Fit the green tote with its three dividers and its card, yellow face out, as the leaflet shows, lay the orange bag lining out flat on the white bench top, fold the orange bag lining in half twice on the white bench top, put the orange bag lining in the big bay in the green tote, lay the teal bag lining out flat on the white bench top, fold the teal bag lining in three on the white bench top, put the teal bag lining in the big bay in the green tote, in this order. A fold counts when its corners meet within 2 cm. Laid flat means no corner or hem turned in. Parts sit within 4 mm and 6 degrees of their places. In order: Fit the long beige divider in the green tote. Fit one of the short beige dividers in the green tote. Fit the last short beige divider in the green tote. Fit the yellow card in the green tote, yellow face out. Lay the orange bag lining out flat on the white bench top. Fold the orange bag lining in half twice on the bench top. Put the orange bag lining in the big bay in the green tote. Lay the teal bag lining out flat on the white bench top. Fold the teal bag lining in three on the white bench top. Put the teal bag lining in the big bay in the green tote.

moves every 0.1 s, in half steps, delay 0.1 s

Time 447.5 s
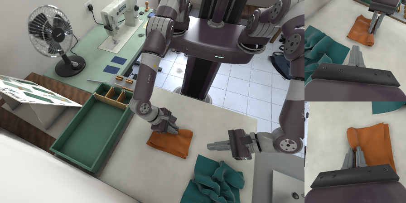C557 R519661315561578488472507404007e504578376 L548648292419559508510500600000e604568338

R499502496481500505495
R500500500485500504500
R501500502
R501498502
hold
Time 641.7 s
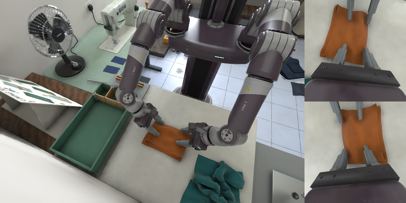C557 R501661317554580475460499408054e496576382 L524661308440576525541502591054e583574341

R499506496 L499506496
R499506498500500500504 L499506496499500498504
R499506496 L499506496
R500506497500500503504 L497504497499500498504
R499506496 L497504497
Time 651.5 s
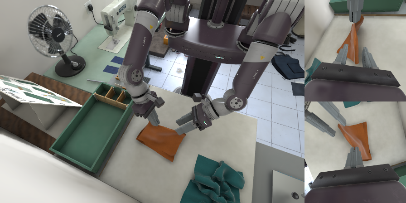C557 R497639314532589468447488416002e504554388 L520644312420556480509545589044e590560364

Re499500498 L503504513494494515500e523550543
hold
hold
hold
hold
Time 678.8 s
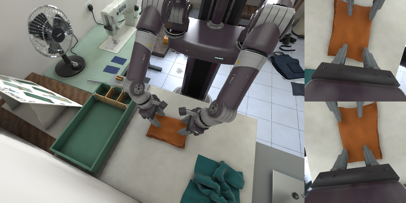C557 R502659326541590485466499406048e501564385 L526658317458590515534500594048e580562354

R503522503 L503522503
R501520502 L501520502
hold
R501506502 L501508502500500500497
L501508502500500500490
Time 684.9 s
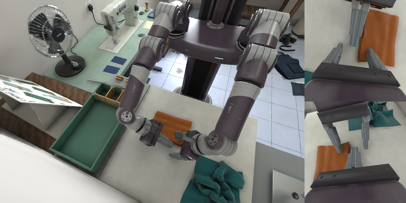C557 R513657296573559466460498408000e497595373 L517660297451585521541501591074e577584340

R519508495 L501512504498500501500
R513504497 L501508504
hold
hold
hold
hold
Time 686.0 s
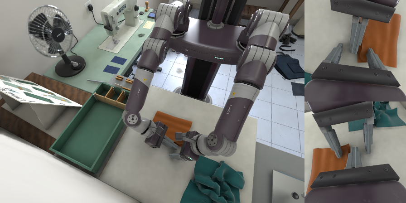C557 R517661295573559466459497409000e499597372 L517661297451584521541501591074e577585340

R503506503
hold
hold
R505504509
R506504513
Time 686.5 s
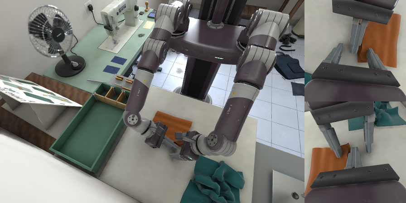C557 R517661296573558465459497409000e499597373 L517661297451584521541501591074e577585340

R509504516
R509504516
R507502515
R506500510
R505496509
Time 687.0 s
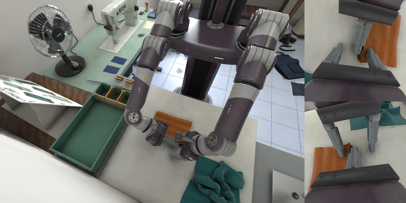C557 R518661298573559465459497409000e499594373 L517661297451584521541501591074e577585340

R504490507
R504486505
R504486505
R502490506
R502492506
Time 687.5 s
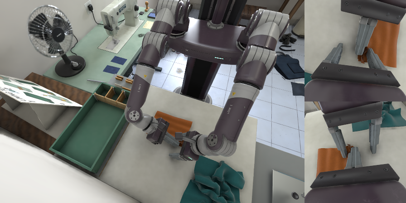C557 R519659299573559465459497409000e499591374 L517661297451584521541501591074e577585340

R502496506
hold
hold
hold
hold
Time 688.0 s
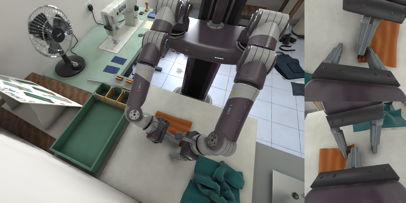C557 R519659299573559466459497409000e499590374 L517661297451584521541501591074e577585340

R499488498 L501492502
R497476497 L501478502
R496472498 L501468504500500500500
R500474506 L503468510
R507484520 L508476525502500499500
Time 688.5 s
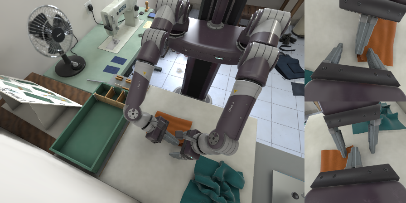C557 R518654299573559466459497409000e499587374 L517656298451584521541500591074e578580341

R514492535 L512486537503500497500
R518498543 L515494542503500497500
R518502540 L514500541504502499500
R515514527504498499500 L510512528506502498500
R510526512507498496500 L504524515506500498500
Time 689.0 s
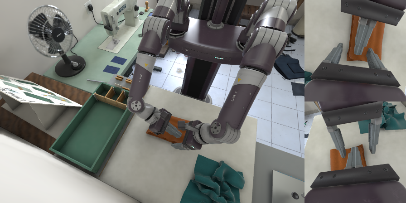C557 R522655307573559466459498409000e501580378 L520655307452585524541497591074e579573345

R505528503 L502528506
R501522502 L501520502502500499500
R503516503 L501516502
R503514503 L500514503
R501508502
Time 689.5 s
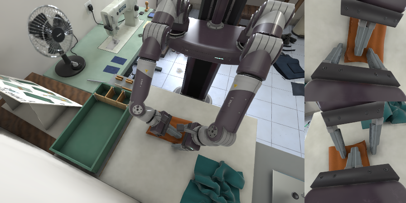C557 R522661308574558468460501408000e501585377 L520661307453585526541495591074e578577344

L501502502
hold
hold
L505504503
L508506504
L508506504
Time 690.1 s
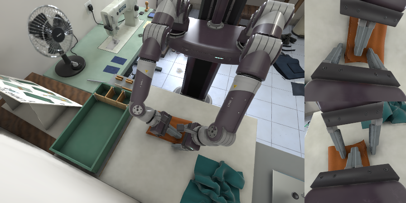C557 R522661308575558467460501408000e500585377 L520661307453584526541495591074e578577343

L507506505
hold
hold
L506506508
L509506511
L510506515
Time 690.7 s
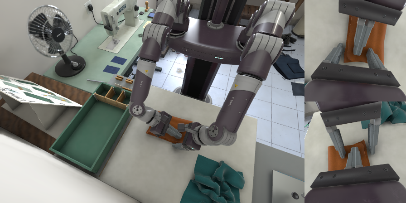C557 R522661308575558468460501408000e500585377 L521661308453584525540495591074e579577344

L509506516
L507506515
L507504512
L506502510
L505500509
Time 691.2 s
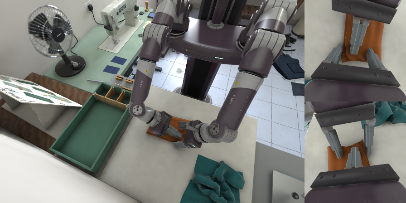C557 R522661308575558468460501408000e500585377 L522661310453584525540495591074e579575345

L504496507
L502494506
L502492506502500499497
L504492505502500499490
L504492505500500500505
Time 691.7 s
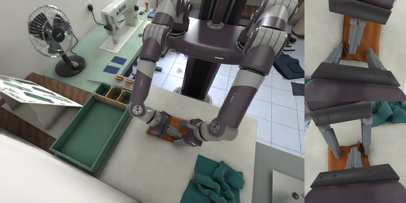C557 R522661308575558468460501408000e500585377 L523660311453585526540494591065e579573346

L502494506500500500509
L501494504
hold
L501498502
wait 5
L500500500
hold
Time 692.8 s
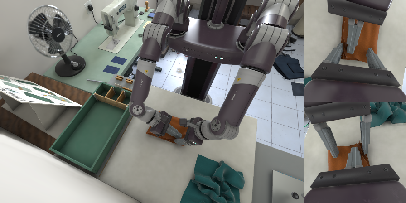C557 R522661308575558468460501408000e500585377 L523659312453585526540494591074e579572346

L500500500
hold
hold
L499502493
L496504485
L494506484
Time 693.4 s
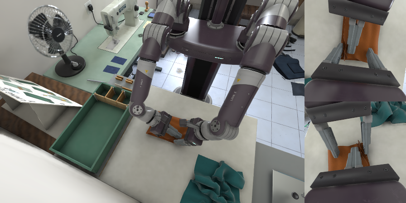C557 R522661308575558468460501408000e500585377 L523660310453585526540494591074e579574345

L497508490
L499510496
L500512500
hold
hold
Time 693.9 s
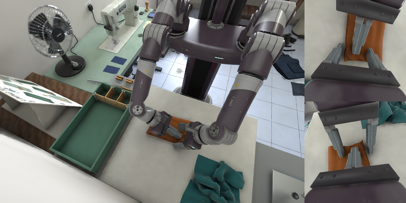C557 R522661308575558467460500408000e500585377 L522661308453584526540495591074e579576344

L502508506500500500500
L505508512
L507508515
L507508518
L507508518
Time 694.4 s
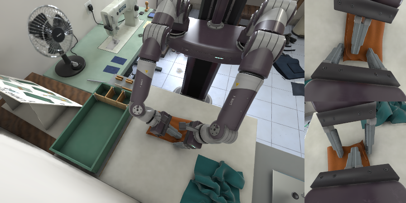C557 R522661308575558468460501408000e500585377 L522662309453584525540495591073e579575345

L506508516
L506504513
L505502512
L503500510
L505496509
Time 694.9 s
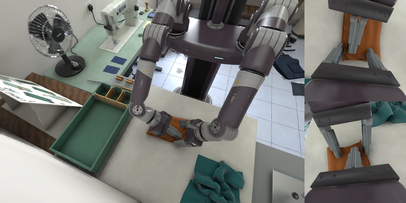C557 R523661308575558468460501408000e500585377 L523661311453584525540495591074e579573346

L505494509
L504492507
L502492506
L501494504
hold
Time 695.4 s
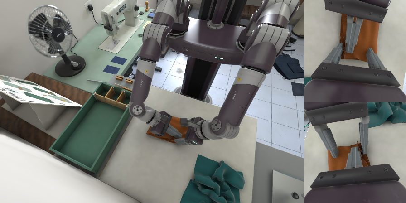C557 R522661308575558468460501408000e500585377 L524660312453585526540495591074e580571346

L500498503
hold
hold
L499498496500500500506
L498496491500500500519
L498498491502500499500
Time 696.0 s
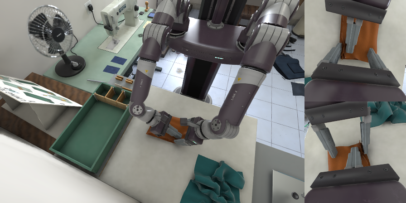C557 R522661308575558468460501408000e500585377 L523659311453585526540495591093e580572346

L500500494
L499502496
L499506496
L499512498
L500514500
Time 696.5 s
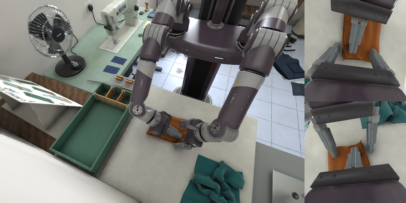C557 R522661308575558468460501408000e500585377 L523661310454585526540494591093e579574345

L501510502
hold
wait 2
L502506506
L506506510
L506506513504500499500
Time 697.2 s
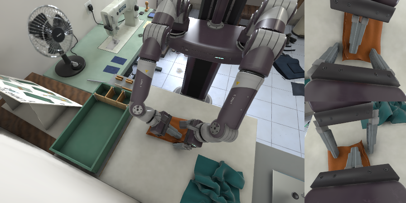C557 R522661308575558467460501408000e500585377 L523661310453585525540495591093e579574345

L507506515
L507506515
L507506515
hold
hold
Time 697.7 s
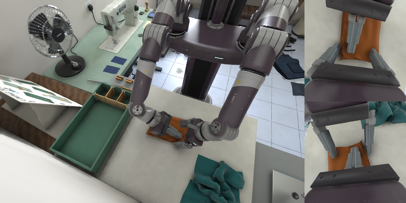C557 R522661308575558468460501408000e500585377 L524661312453584526540495591093e580573346

hold
L505506512
L507506515
L507506518
L506506516
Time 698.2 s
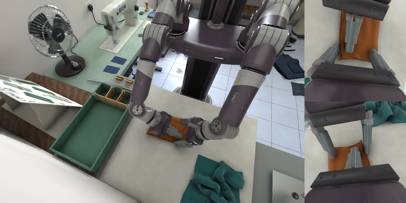C557 R522661308575558468460501408000e500585377 L524661313453584526540495591093e580572346

hold
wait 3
L504504507
L504502507
L502500506
L502496506
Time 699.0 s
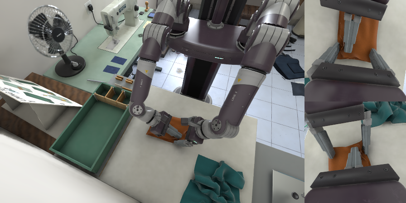C557 R522661308575558468460501408000e500585377 L524661313453584526540494591093e580572346

L504494507
L504492507
L502492506
L501494504
hold
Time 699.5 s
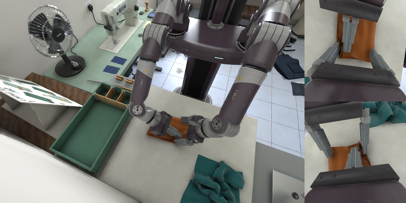C557 R522661308575558468460501408000e500585377 L525660314453584527540493591093e580570347

L501498502
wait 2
L497492487499500508500
L492484472500500518500
L489484462500500531500
L488490461499500540500
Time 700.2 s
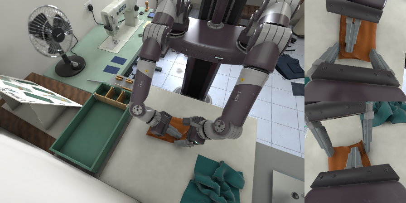C557 R522661308575558468460501408000e500585377 L523658310446580527541497591093e583573344

L494502471499498530500
L498512486500498516500
R504496505 L497520497
R509490508 L498520501
R520490502 L501512502
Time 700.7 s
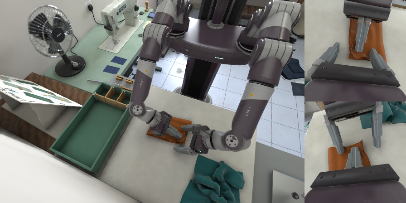C557 R523660308574558468460501409000e501584377 L522660305433569527541504591093e585581341

R528492492
R523498484 L501510502497500500500
R509500479
R498500476
R491502474
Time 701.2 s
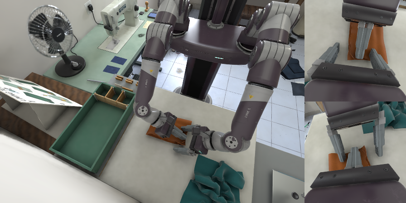C557 R527659304574559468460501408000e503586375 L522660305433569528540503591093e585581341

R491502474
R492504478
R497506487
R499508496
hold
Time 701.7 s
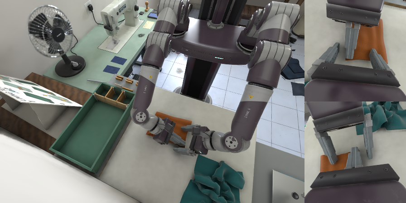C557 R525660299575558468460501408000e502591373 L522660305433569528540503591093e585581341

hold
R499496498 L501504502
R497488500 L500496503
R497480500 L500490503
R500474503 L501486502
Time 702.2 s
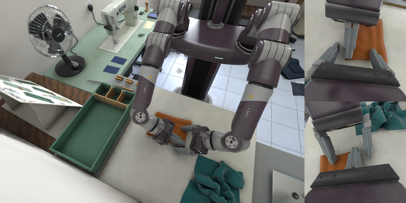C557 R525659299574558468460501408000e502590373 L522659305433569527540503591093e585580341

R500474506 L503482503
R494476508 L503480503
R472480523501500507500 L500484503
R450484542503500513500 L498486501
R436484554503500516500 L500486503
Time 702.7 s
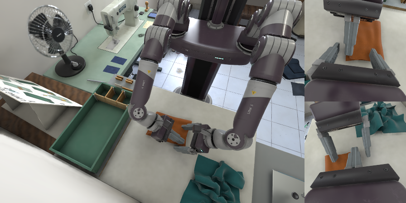C557 R521654302572561468459500409000e500581376 L522656305433569527541504591093e585577342

R437486556503502516500 L500486506500500500483
R449490554504514515500 L499490508
R464492551506530510500 L498492510503498500467
R480496551508544506500 L497492513
R488498552509554505500 L497494515504498502475
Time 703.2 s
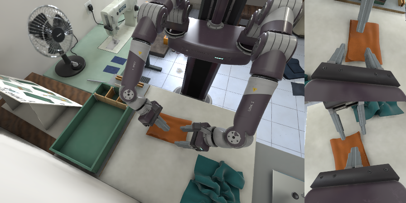C557 R508651315559570460446498416000e499565387 L521653306433569527540503592051e585574343

R491500552509558505500 L496496517504498502500
R490500550509558505500 L496496517504498502474
R490500550508558504500 L494494515504498502500
R490500550508554504500 L496496514503498500500
R494502534505534503500 L499496511503498500500
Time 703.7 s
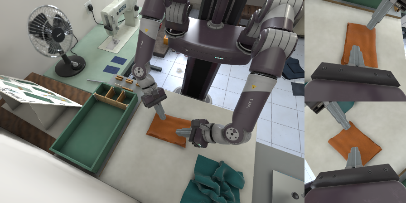C557 R505652328530575441411500455000e508553402 L520652310431567528538500592000e585573344

R499500514
R501500502501502502500
hold
hold
hold
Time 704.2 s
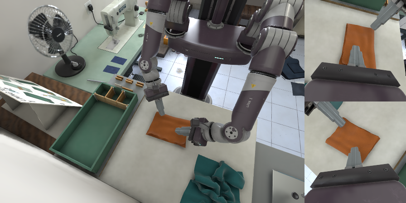C557 R504652331523577440407500464000e509552404 L520652311431567529538499593000e585573344

hold
hold
L500498503
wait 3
R501522502 L490518506497500500500
R501542502 L479536512
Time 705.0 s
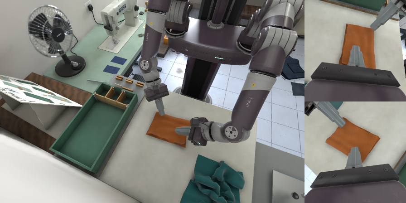C557 R504652331523577440407500464000e509554403 L520652311431567528538499593000e584573345

R500542503 L482536510
R500526503 L494524505
R501518502 L501518502498498501500
R503516503 L503516503
hold
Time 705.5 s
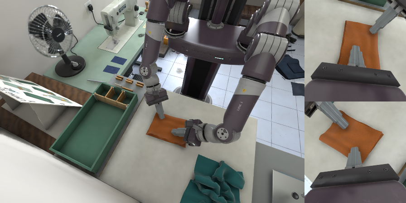C557 R504661331523577440407500464000e508560401 L517660313431567527537500593000e582578344

R501504502 L501504502
hold
hold
R504504507500490500500 L521504522502492499500
R507504512503480500500 L539504543502486499500
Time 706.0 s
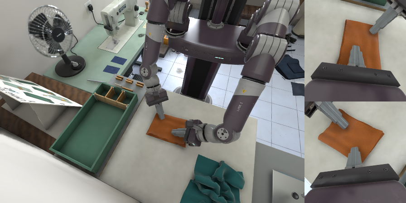C557 R504661331523576440407500463000e507560401 L517660313430567527536501593000e583577345

R512504514503474500500 L546504555502482499500
R514504514503474500500 L546504558500482497500
R517504511501474502500 L545504559500482497500
R521504509501474502500 L542504559502482499500
R526504507503474500500 L539504562502482499500
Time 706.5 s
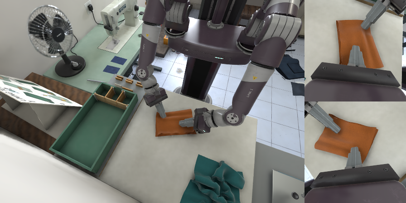C557 R507661333536577447417499444000e505560398 L528660326427567514520501598000e590566355

R531504505503474500500 L537504563502482499500
R536504506503472500500 L536504564502482499500
R539504506501472502500 L534504563502482499500
R544504505501472502500 L531504565502480499500
R550504507503470500500e518512490 L530504566502480499500e506492529
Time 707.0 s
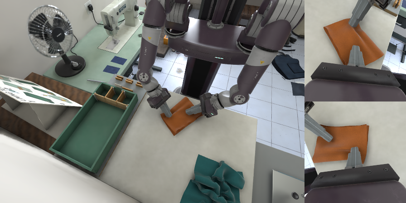C557 R515661334546578458433499426000e506560395 L537661340425566500502501600000e595559368

R554504517503468500500 L531504565502478499500
R552504524501470502500 L533504558503478497500e513486547
R534504521501480502500 L525504539
R516504513 L513504518502496499500
L502504506
